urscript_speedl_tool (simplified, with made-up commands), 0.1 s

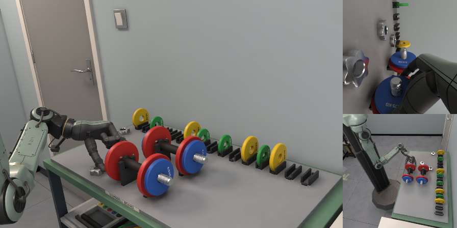R -207 464 956, 63 58 -51, 69 -14 71, 70, tips 22 -5 149, 22 115 151, 8 54 76, -14 52 67. Base. Camera 554, -3 33 94, 100 8 0

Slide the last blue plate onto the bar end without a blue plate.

speedl(in_tool([-0.004, -0.001, 0.002, 0.00, 0.00, 0.00]), a=5)
rq_move(83)
set_thumb([-0.006, -0.022, -0.005])
set_index([-0.012, 0.044, -0.010])
set_middle([0.000, -0.010, 0.040])
set_ring([0.000, -0.015, 0.035])
set_base([0.000, 0.000, 0.00])
